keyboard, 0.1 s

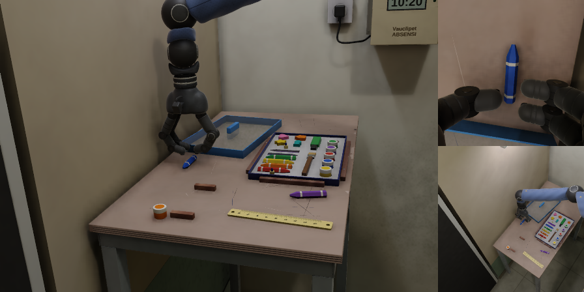R -96 407 1150, 1 100 0, -95 1 32, 18, tips 0 -21 158, 15 20 160, -15 20 160. Base. Camera 437, -2 32 95, 100 5 0

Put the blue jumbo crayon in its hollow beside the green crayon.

> a1 f4 x1
